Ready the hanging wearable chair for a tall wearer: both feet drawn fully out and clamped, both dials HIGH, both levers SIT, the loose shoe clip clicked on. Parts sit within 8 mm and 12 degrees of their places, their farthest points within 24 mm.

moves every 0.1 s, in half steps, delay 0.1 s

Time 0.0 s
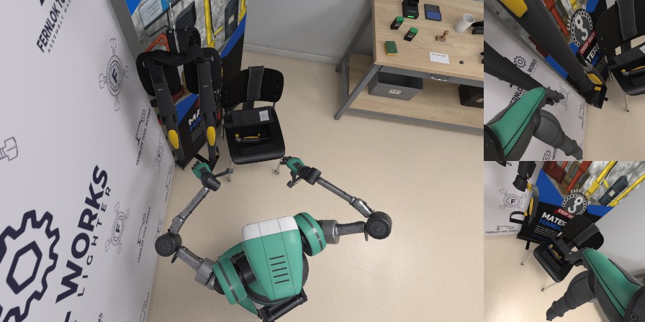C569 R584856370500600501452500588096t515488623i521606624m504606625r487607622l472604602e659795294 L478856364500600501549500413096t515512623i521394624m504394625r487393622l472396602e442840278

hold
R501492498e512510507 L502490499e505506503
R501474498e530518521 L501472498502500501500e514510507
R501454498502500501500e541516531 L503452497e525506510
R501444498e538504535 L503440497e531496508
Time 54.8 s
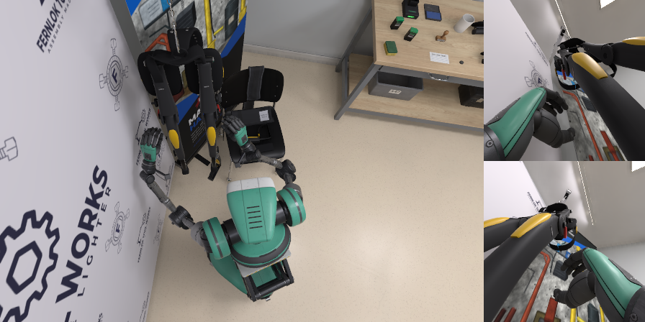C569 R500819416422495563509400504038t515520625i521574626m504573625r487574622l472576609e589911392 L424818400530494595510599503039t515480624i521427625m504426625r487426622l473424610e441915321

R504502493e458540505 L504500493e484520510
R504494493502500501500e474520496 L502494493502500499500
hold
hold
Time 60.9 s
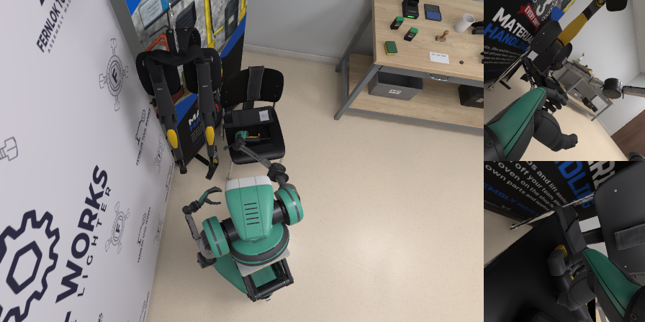C569 R537987474546588510479500598029t515518624i521561625m504562625r487563622l472565609e580919390 L495964362600505496495512401062t515491624i521415625m504415625r487414622l473412609e480945267

Ri500495500m500495500r500494500l500494500
Ri500501500m500495500r500494500l500494500
Rm500495500r500494500l500494500
Rt501511499i500494498m500499499r500495500l500495500
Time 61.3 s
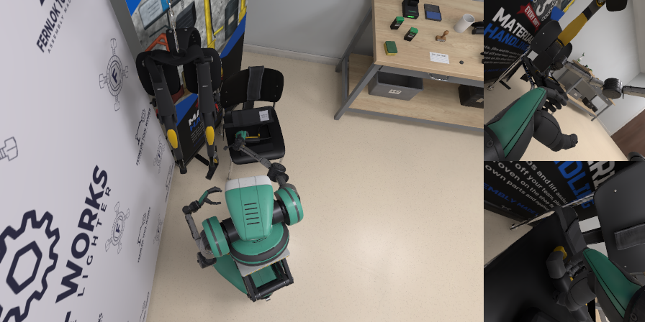C569 R537987474546588510479500598027t515516624i521560625m504557626r487556622l472558610e580919390 L495964362600505496495512401062t515491624i521415625m504415625r487414622l473412609e480945267

Rt502527494i499485495m501496497r501497499
Rt504540487i499479492m501492495r501494497
Rt504542485i499478491m501489495r501492497
Rt503542484i499477490m501488495r501493497l500498500
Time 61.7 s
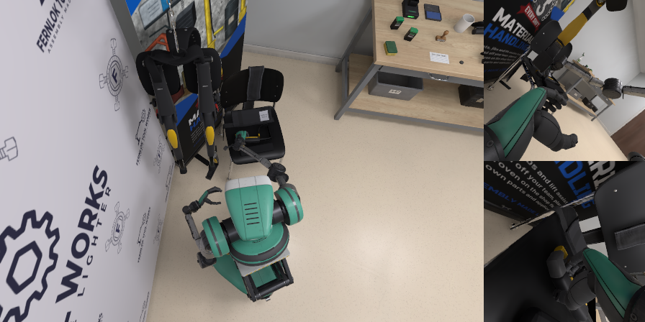C569 R537987474546588510479500598022t516520624i521558625m504557625r487555622l472555610e580919390 L495964362600505496495512401062t515491624i521415625m504415625r487414622l473412609e480945267

Rr501493497
hold
Ri501476489
hold
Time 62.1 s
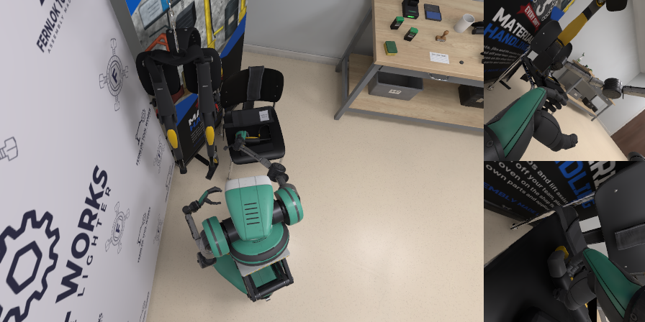C569 R537987474546588510479500598022t516520624i519558626m505557625r487554622l472553610e580919390 L495964362600505496495512401062t515491624i521415625m504415625r487414622l473412609e480945267

R500496500
R500492500
R502478499t501539486i499478491
R502464499t499531491i499483493m499491496r501495498
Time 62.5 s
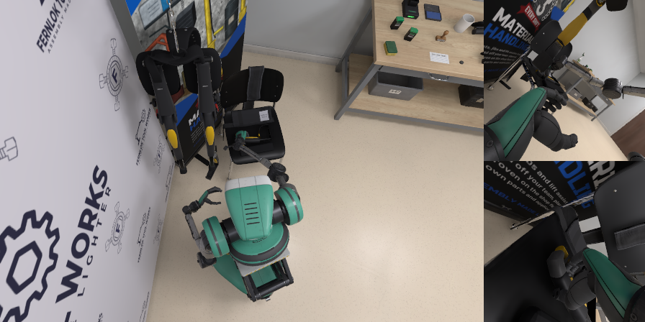C569 R537986474546588510479500598022t517520624i520558626m505557625r487554622l472553610e581919390 L495964362600505496495512401062t515491624i521415625m504415625r487414622l473412609e480945267

R503444497
R504428493t499533490i500481493
R507410488498498501500t500537487i499480491m501490495r501494497
R507404480496496499500t501541485i500478490m501489495r501493497
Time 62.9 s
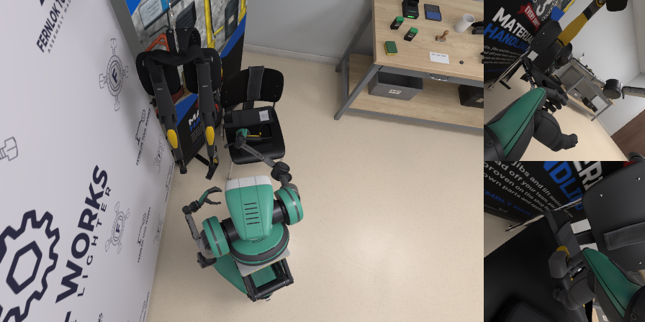C569 R538973473545589510478500598022t516520624i517558626m503557625r487554622l472553610e588917392 L495964362600505496495512401062t515491624i521415625m504415625r487414622l473412609e480945267

R510400466488492501500t501542484i502476489e549478512
R512402451479488506500i503475489r501495498e553476511
R514404434467482509500t500542484i501476489e558474508
R514410418457476511500i498478490m501489494r501493497
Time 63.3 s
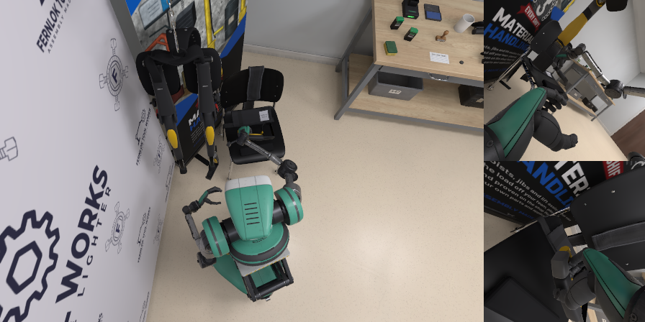C569 R540953464541591502470511595021t516520624i522556626m503557625r487554622l472553610e599913393 L495964362600505496495512401062t515491624i521415625m504415625r487414622l473412609e480945267

R514412410452470513500
R515414405450468515500
R512420402453466517500
R504428398454466520500e531490498
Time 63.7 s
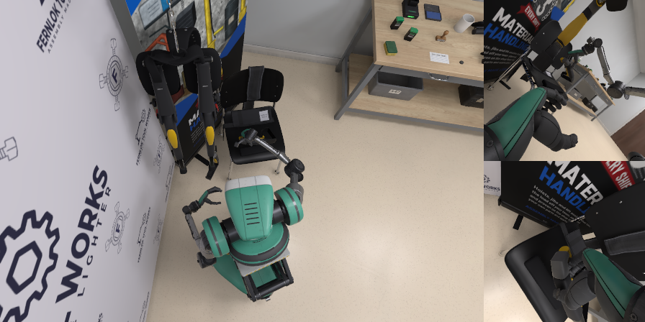C569 R542937444534592481449535579021t515520624i522557626m503557625r487554622l472553609e607910393 L495964362600505496495512401062t515491624i521415625m504415625r487414622l473412609e480945267

R494442392454466522500e539478500
R489456385457468524500e543474497
R481466379457468526500e535490491
R478474376458468528500e530498488
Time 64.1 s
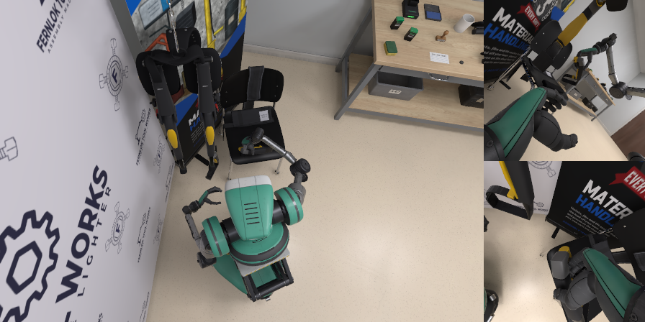C569 R540927421526589462427543553021t515520624i522557626m503557625r487554622l472553609e615907392 L495964362600505496495512401062t515491624i521415625m504415625r487414622l473412609e480945267

R474482377458466528500e523510486
R472486377458468528500e514520482
R469498380458468530500
R466514385459470531500
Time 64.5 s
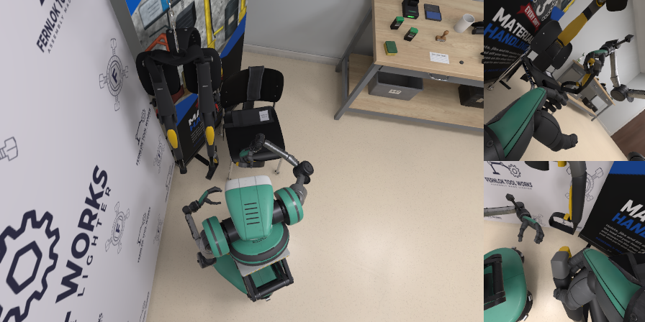C569 R535925396520580444410538523021t515520624i522557626m503557625r487554622l472553609e618910389 L495964362600505496495512401062t515491624i521415625m504415625r487414622l473412609e480945267

R461538392460470535500
R457558400462474537500
R456572404463476539500
R455576408465478538500
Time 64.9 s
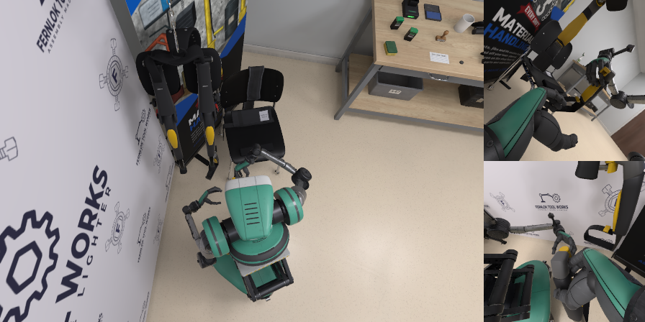C569 R527935376515568428402518497021t515520624i522556626m503557625r487554622l472553610e617923380 L495964362600505495495512401062t515491624i521415625m504415625r487414622l473412609e480945267

R459574414468480535500
R462564425471482532500
R473548443479488524500
R482530463488492516500
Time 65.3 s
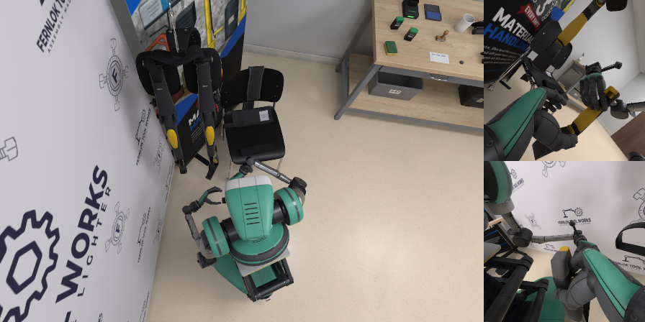C569 R520948360511555417402494482021t515520624i522556626m503557625r487554622l472553610e612933370 L495964362600505495495512401062t515491624i521415625m504415625r487414622l473412609e480945267

R491514482494498508500
hold
R500500500
hold
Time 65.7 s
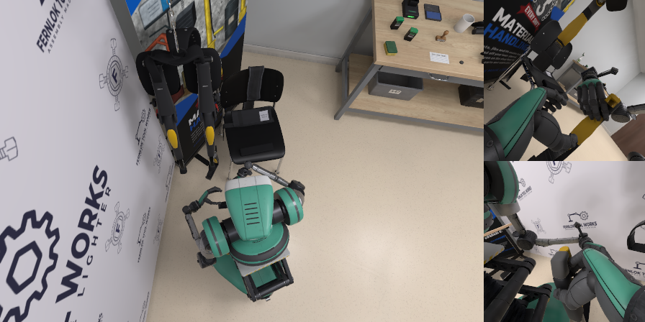C569 R519950358510553416402490482021t515520624i522556626m503556625r487554622l472553609e612935368 L495964362600505495495512401062t515491624i521415625m504415625r487414622l473412609e480945267

Rt500542484m502489495
hold
L502500499
L512500497496500501500
L523500494492500502500
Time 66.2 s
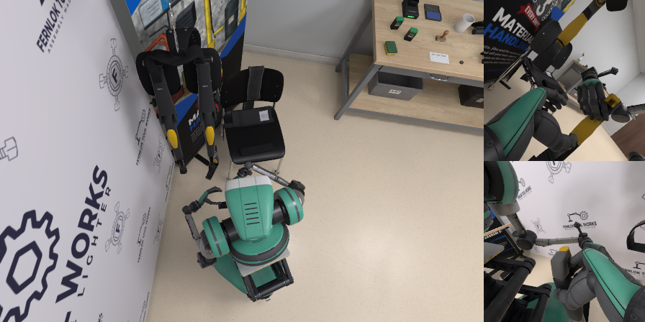C569 R519950358510553416402490482021t515520624i522556626m504557625r487554622l472553609e612935368 L495964362600505496495512401062t515491624i521415625m504415625r487414622l473412609e480945267

L541500489489498505500e509492471
L556502485485498506500t500496500i500504500m500503500r500503500l500504500e508488461
L562502484485498506500t500494500m500501500r500504500
L560502486487500505500t501483499i499509500m500504500
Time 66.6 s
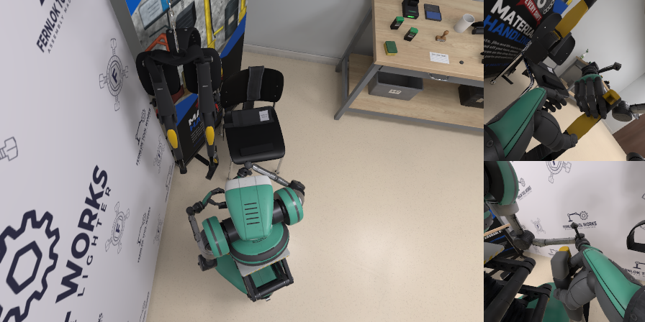C569 R519950358510553416402490482021t515520624i522556626m504557625r487554622l472553609e612935368 L504965360600508496495503400058t515489624i521417625m504416625r487415622l473415609e482943260

L554502492490500503500t500498500i500501500m499500500
L548502496496500501500t500504500m500502500e506492484
L545504497e492492486
L538502496
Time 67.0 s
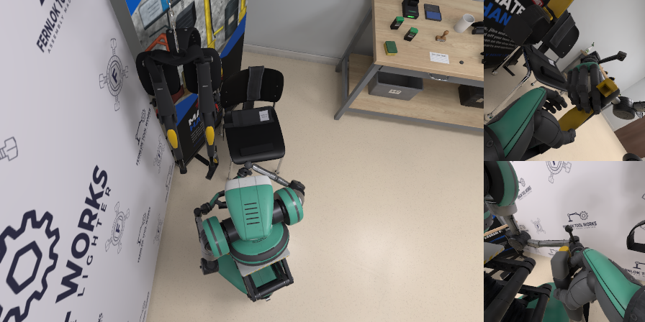C569 R519949358510553416402490482021t515520624i522556626m504557625r487554622l472553610e612935368 L514966358599510495496498400052t515485624i521419625m504418625r487418622l473416609e483942257

L530502496
L522502498t500497500i500503500m500502500r500503500l500504500
Lt500495500i500505500m500505500r500505500l500506500
L504500499i500505500r500505500l500506500
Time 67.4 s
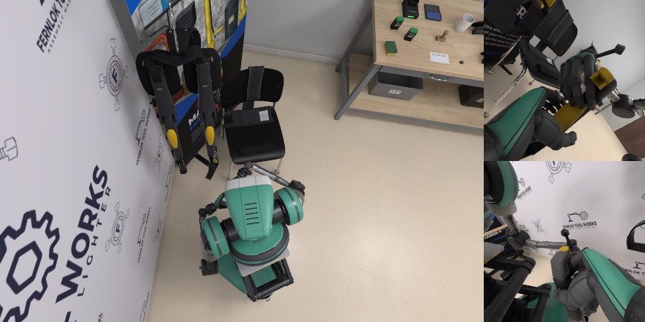C569 R519950358510553416402490482021t515520624i522556626m504557625r487554622l472553610e612935368 L520966358599510495495498400051t515486624i521420625m504420625r487419622l473418609e485941256

Lt500496500i500505500m500504500r500505500l500506500
Lt500496500i500504500m500504500r500505500l500506500
L500500500i500504500m500504500r500506500l500506500
Lt500497500i500504500m500504500r500506500l500505500
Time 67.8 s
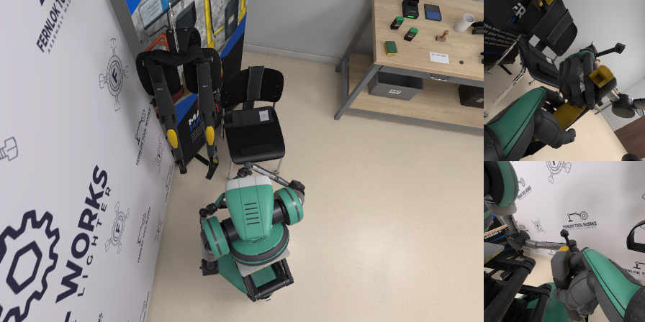C569 R519950358510553416402490482021t515520624i522556626m504557625r487554622l472553609e612935368 L520966358599510495496498400039t515480624i521426625m504426625r488426622l473426609e485941256

Lt500496500i500504500m500504500r500506500l500505500
Li500499500m500504500r500501500l500505500
Lt500501500m500501500l500505500
Lt501486497i499507499m500503499r500504499l500499500
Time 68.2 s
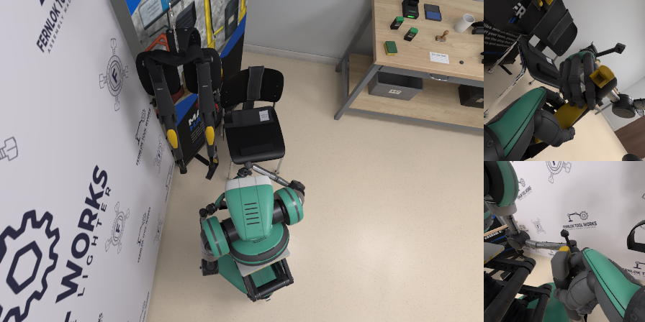C569 R519950358510553416402490482021t515520624i522556626m504557625r487554622l472553609e612935368 L520966358599510495496498400035t515478624i521428625m504429625r487430622l473433609e485941256

Lt502471491i499516497m500507498r500506498
Rt499542484r502492496 Lt504461484i499521494m500511496r501507498
Lt504463485
R500498500502498499500 Lt504462484i500521493m500513496l500502500
hold
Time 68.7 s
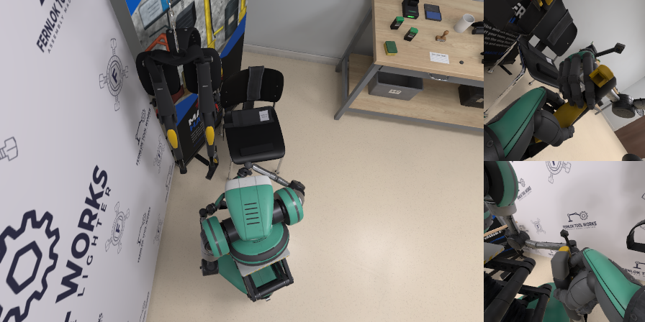C569 R519950358510553416402490482021t515520624i522556626m504557625r488554622l472553609e612935368 L520966358599510496496499400030t516475624i520430625m504430625r488430622l473432609e485941256

hold
Lt503462484
Rt499523495i499489496m501494498r500496498
Rt500501500i500499500m500499500r500499500
Rt500499500i500501500m500501500r500501500l500501500
Rt500499500i500501500m500502500r500502500l500502500
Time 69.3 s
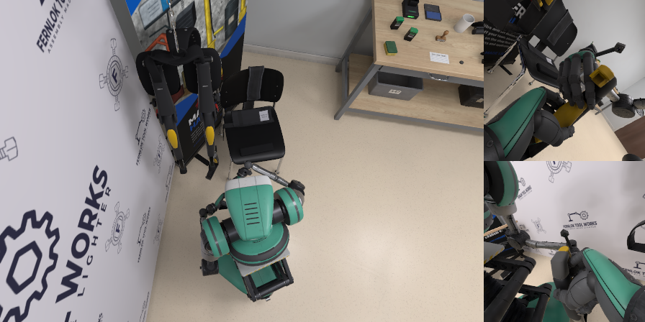C569 R519949358511553416402490481024t516518625i522558626m504558626r487555622l472553610e611935368 L520966358599510496496498400030t516475624i521430625m504430625r488431622l472433609e485941256

Rt499499499i500502499m500502499r500502500l500503500
Rt499498499i500502499m500502499r500503500l500504500
Rt500496500i500513499m500510499r500512499l500509500
Rt500494500i500518498m500516499r500516499l501516500
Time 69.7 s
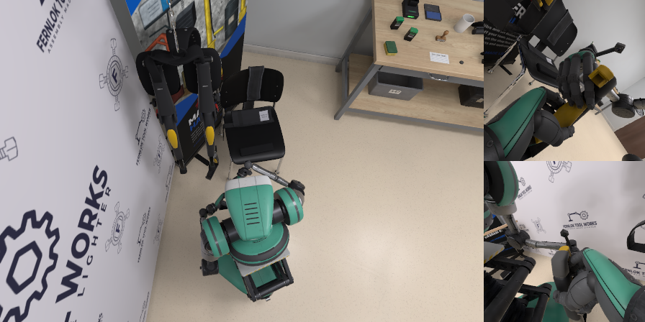C569 R519950358511553416402490481030t515516624i522562626m504562625r487559622l472557609e612935368 L520966358599510496496498400030t516475624i522431625m504430625r488431622l472433609e485941256

Rt500498501i499519498m500515500l500516500
Rt500502500i499515498m500507500r500508500
Rt500505500i500510499m500501500l500508500 L502500499498500501500
Ri501507500m500499500
